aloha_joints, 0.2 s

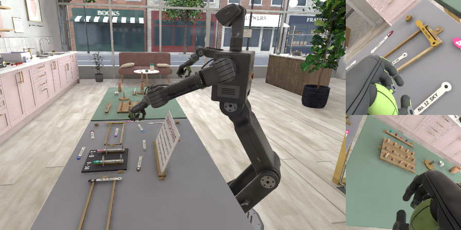R joints 88 88 -79 119 81 -63 22, 431 -369 267, 1 0 -100, 98 20 1, 8, tips 18 30 107, 18 63 108, 6 43 74, -10 41 66, -21 39 60. L joints 64 16 -84 79 29 -89 99, 567 79 51, 0 0 -100, -83 -55 0, 9, tips 18 -30 106, 18 -64 108, 7 -43 74, -10 -40 66, -22 -39 60. Torso joints 460. Base. Camera -158 1262 561, 36 -88 -32, -92 -39 2
[1.117, 0.276, -1.458, 1.377, 0.504, -1.556, 1.720, 0.09, 0.018, -0.030, 0.106, 0.018, -0.064, 0.108, 0.007, -0.043, 0.074, -0.010, -0.040, 0.066, -0.022, -0.039, 0.060, 1.529, 1.543, -1.371, 2.080, 1.413, -1.094, 0.382, 0.09, 0.018, 0.030, 0.107, 0.018, 0.063, 0.108, 0.006, 0.043, 0.074, -0.010, 0.041, 0.066, -0.021, 0.039, 0.060, 0.460, 0.000, 0.000, 0.000]

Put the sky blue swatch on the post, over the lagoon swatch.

[1.123, 0.114, -1.467, 1.182, 0.511, -1.598, 1.815, 0.09, 0.018, -0.030, 0.107, 0.017, -0.064, 0.108, 0.007, -0.043, 0.074, -0.010, -0.040, 0.066, -0.021, -0.039, 0.060, 1.530, 1.542, -1.370, 2.082, 1.412, -1.095, 0.385, 0.08, 0.018, 0.029, 0.107, 0.018, 0.063, 0.108, 0.006, 0.044, 0.074, -0.010, 0.041, 0.065, -0.021, 0.039, 0.059, 0.460, 0.000, 0.000, 0.000]
